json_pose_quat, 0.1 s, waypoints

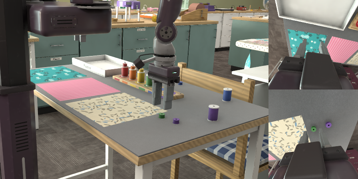R 228 -326 47, 0 0 -100, -1 -100 0, 40. L 312 362 160, 0 0 -100, -1 -100 0, 46. Base. Camera -456 -1074 378, 58 76 -28, 80 -60 3
{"right": {"position": [0.228, -0.326, 0.047], "rotation": [0.002, 1.000, -0.007, -0.002], "gripper": 0.040}, "left": {"position": [0.312, 0.362, 0.160], "rotation": [0.000, -1.000, 0.004, 0.000], "gripper": 0.046}, "base": [0.000, 0.000, 0.000]}

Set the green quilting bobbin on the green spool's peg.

{"right": {"position": [0.228, -0.326, 0.046], "rotation": [0.001, 1.000, -0.009, -0.002]}, "left": {"position": [0.312, 0.363, 0.160], "rotation": [0.000, -1.000, 0.000, 0.001]}, "base": [0.001, 0.000, 0.000]}
